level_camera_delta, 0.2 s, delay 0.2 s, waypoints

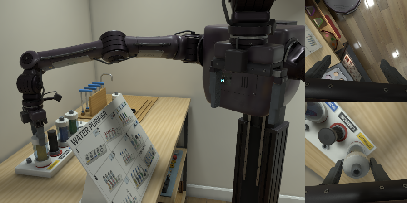R -423 450 938, 0 100 0, 62 0 -79, 59. L 165 185 502, 0 100 0, 68 0 -73, 110. Base. Camera 1363, -1 32 95, 100 2 0

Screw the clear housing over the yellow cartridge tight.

R500499500500501500483 L500501499500500500500 B500500500
